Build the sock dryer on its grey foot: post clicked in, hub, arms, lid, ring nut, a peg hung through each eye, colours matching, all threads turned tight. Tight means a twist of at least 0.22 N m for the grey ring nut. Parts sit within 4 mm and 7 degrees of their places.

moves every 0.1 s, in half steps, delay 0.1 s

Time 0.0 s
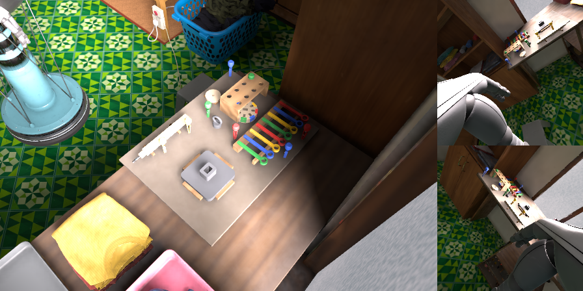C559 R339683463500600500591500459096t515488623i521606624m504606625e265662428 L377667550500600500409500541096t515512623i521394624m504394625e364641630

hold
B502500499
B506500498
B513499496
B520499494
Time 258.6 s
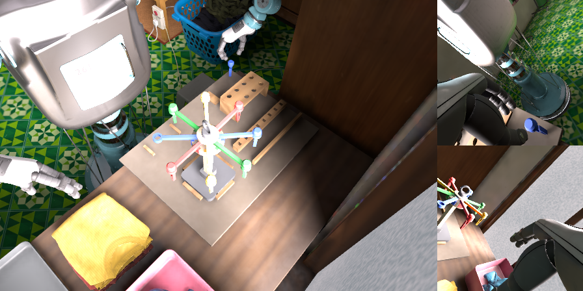C559 R417660322534594496593466489096t515488623i521606624m504606625e312644340 L514715481500600499595500530037t515479624i521427625m504427625e499640536

hold
hold
L498510497
L495524496501500502500
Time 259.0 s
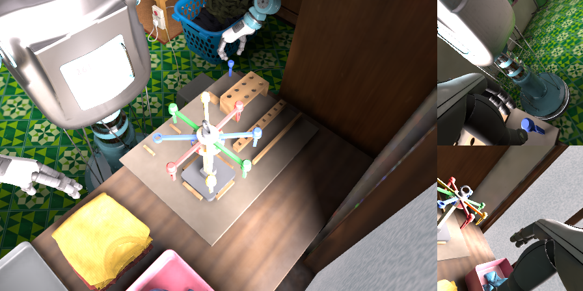C559 R417660322534594496593466489096t515488623i521606624m504606625e312644340 L515716482500600499595500530037t515479624i521427625m504427625e499640536

L493536497
L497540499
L498534501
L500522500t500497500i500501500m500503500
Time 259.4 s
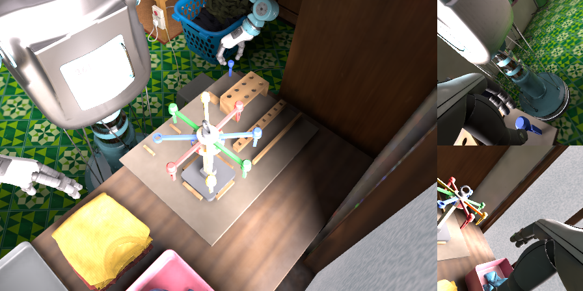C559 R417660322534594496593466489096t515488623i521606624m504606625e312644340 L514722482499600500595501530037t515479624i521427625m504427625e501642535

L500512500t500495500i500504500m500505500
L500504500m500505500
Lt500496500i500504500m500505500
Lt500497500i500504500m500505500
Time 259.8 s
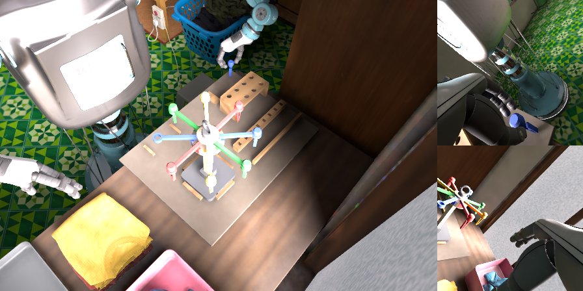C559 R417660322534594496593466489096t515488623i521606624m504606625e312644340 L513725482500600500595500530029t515475624i521430625m504432625e502643534

Lt500497500m500505500
Lt500497500i500504500m500505500
Lt500497500i500504500m500505500
Lt500496500i500504500m500505500
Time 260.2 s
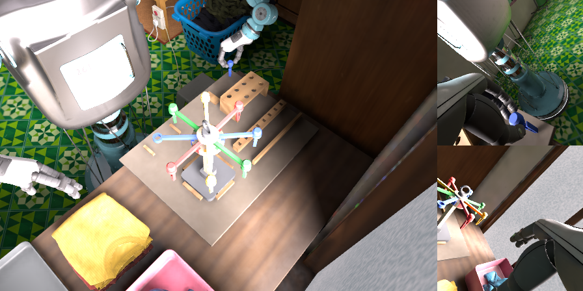C559 R417660322534594496593466489096t515488623i521606624m504606625e312644340 L513725482500600500595500530021t515472624i521435625m504438625e502643534

Lt500501500i500504500m500503500
Lt500497499i500501500m500501499
Lt501488497i499505498m500503498
Lt502481494i499509496m501505497
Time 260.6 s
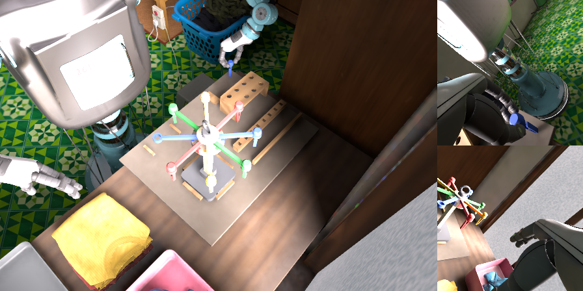C559 R417660322534594496593466489096t515488623i521606624m504606625e312644340 L513725482500600500595500530018t515472624i521438625m504441626e502643534

Lt501481494i499511496m501506497
hold
Lt501485495i500510497m500506498
L500498500
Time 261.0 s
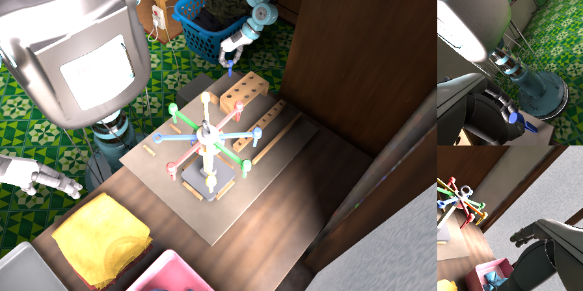C559 R417660322534594496593466489096t515488623i521606624m504606625e312644340 L513725482500600500595500530015t516469624i521438625m504441625e502643534

L499486498
L499472496t501485496
L492454481t500488497i499508498m500505498
L484438465
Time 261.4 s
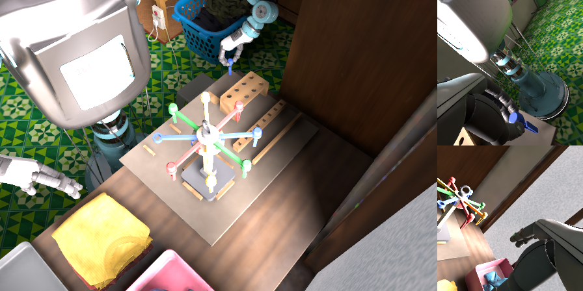C559 R417660322534594496593466489096t515488623i521606624m504606625e312644340 L513722481500600500595500530015t516469624i522438625m504441625e501642534

L473420446500498500500
L468406430500496500500m501504498
L464402421500490500500t501486496m501505498
L461404416501484502500t501485495i499510497
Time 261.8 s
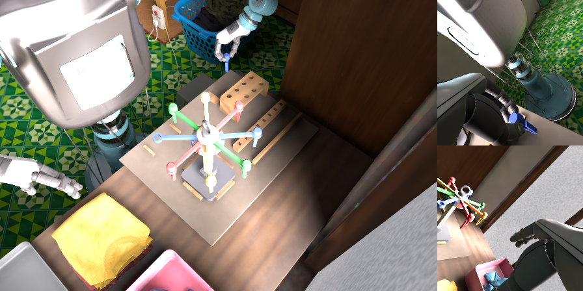C559 R417660322534594496593466489096t515488623i521606624m504606625e312644340 L509706470500600500595500532015t515469624i521438625m504441625e501641534

L457410411499478503500t502483494i499511496m500506497
L457414406498474501500t502482494
L454420403498470501500i499512496
L454426399499468503500
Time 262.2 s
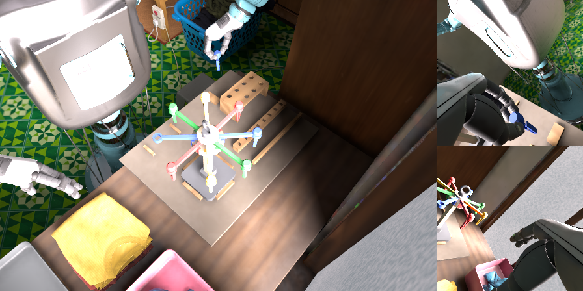C559 R417660322534594496593466489096t515488623i521606624m504606625e312644340 L500687452500600500589500545014t515469624i521438625m504441625e507643527

L453432397501466502500e546498421
L451438394500464500500
L448442390498466501500
L447446389498466501500
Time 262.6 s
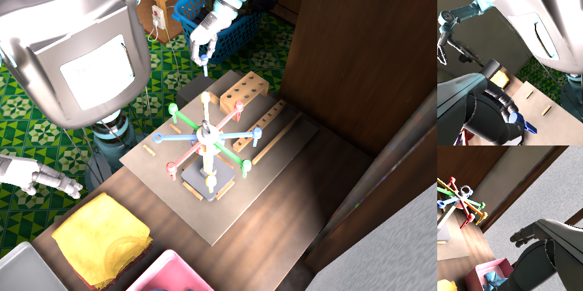C559 R417659322534594496593466489096t515488623i521606624m504606625e312644340 L490672430501600501576499565014t515469624i521438625m503441625e517643510

L446452387498468501500
L445456385498470501500e512466377
L447460384498472501500e498458374
L446464382500474500500e486456375
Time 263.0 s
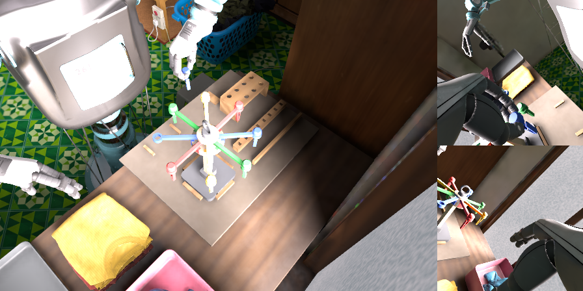C559 R417660322534594496593466489096t515488623i521606624m504606625e312644340 L479661406500600501559500581014t515469624i521438625m503441625e522638484

L446470382500480500500e475458380
L448478386498486501500
L455492400
L467508421
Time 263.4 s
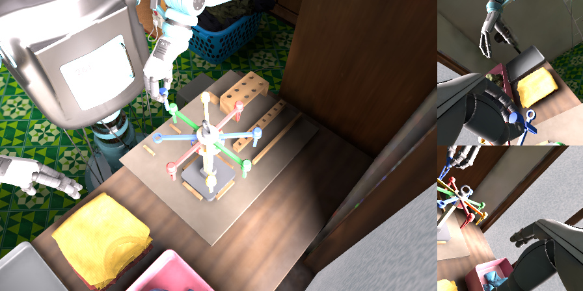C559 R417660322534594496593466489096t515488623i521606624m504606625e312644340 L467654381499600501547499588014t515469624i521438625m503441625e518629458

L483520453
L494528480
L499520496t501485496i500510497m501505499
Lt500488497i500508497m501504499
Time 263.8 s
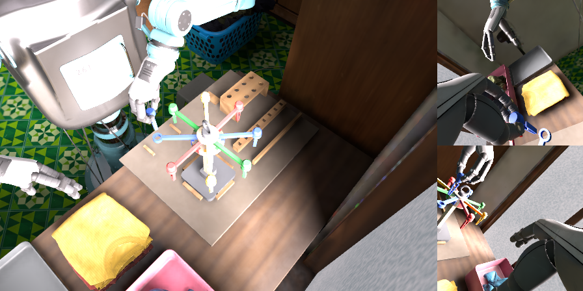C559 R417660322534594496593466489096t515488623i521606624m504606625e312644340 L462657370499600501546500589014t515469624i521438625m503441625e513629448

hold
hold
L505510504496500505500
L508522509494500509500
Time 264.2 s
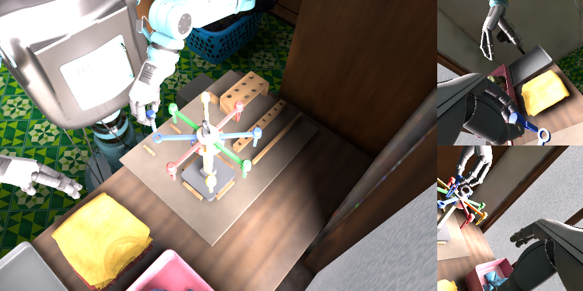C559 R417660322534594496593466489096t515488623i521606624m504606625e312644340 L462658370499600500546500589015t515469624i521438625m504441626e513630448

L507532507496500508500
L502536503
L500538500
L500536500e503512505
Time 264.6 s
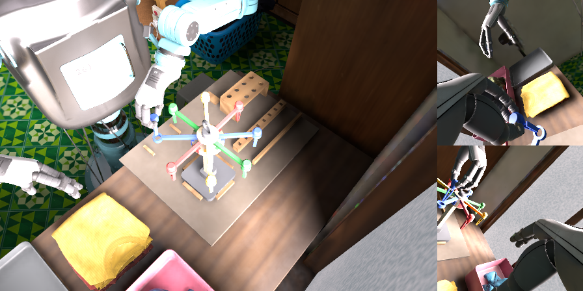C559 R417660322534594496593466489096t515488623i521606624m504606625e312644340 L463664371495600497546505589015t515470624i521438625m504441626e516636451

L502536499
L500534500
L500532500
L500528500t502487496i499507498
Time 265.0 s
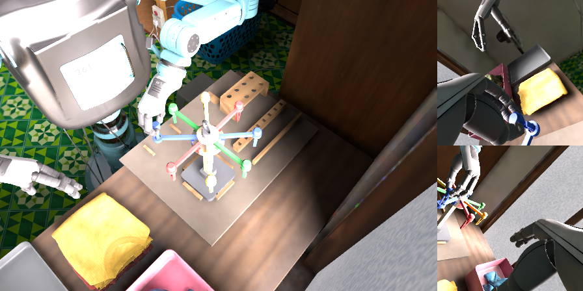C559 R417660322534594496593466489096t515488623i521606624m504606625e312644340 L463671371495600497546505589015t515470624i521438625m504441626e517639452

L500524500
L500522500
L500522500
L500528500t502486496i500509497m500505498
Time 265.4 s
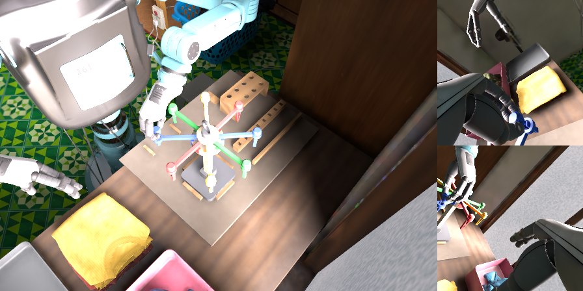C559 R417659322534594496593466489096t515488623i521606624m504606625e312644340 L463676371495600497546505589015t515469624i521438625m504441625e517642453

L503530501t502484495i499511497
L503528501t502482494i499512496m500506497
L500526500
L500526500
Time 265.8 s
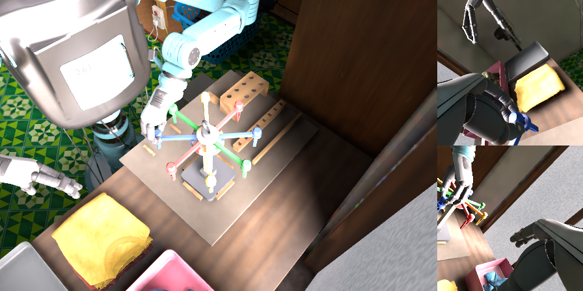C559 R417660322534594496593466489096t515488623i521606624m504606625e312644340 L463680371494600497546505589014t516469624i521438625m504441625e517644453

L503522501t501482494m501505498
L503518501
hold
hold
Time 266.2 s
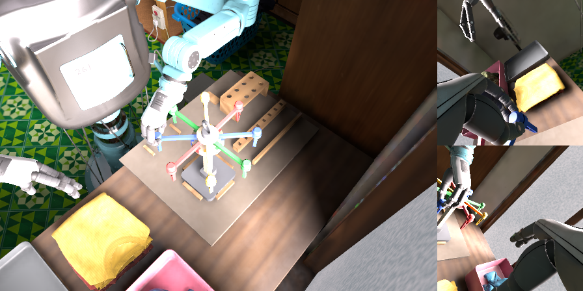C559 R417659322534594496593466489096t515488623i521606624m504606625e312644340 L463682371495600496546506589014t516469624i521438625m504442624e517645453

L503510501t500486496i500509497m500504499
L501502502t500495499i500503499m500501500
L501490502t500501500i500499500m500499500
L503480501502498499500i499500500m500500499
L514476493500490500500i499500500m500500499
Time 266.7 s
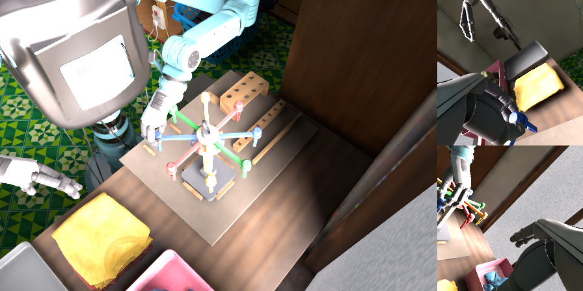C559 R417660322534594496593466489096t515488623i521606624m504606625e312644340 L463681371495600497546505589017t516470624i521437625m504440625e517645453

L527476482500480500500t500501500i500499500m500499500e499476498
L545482470502458499500t500506500i500494500m500491501
L557484459501438497500t499509500i500491500m500487501
L561488454501422497500
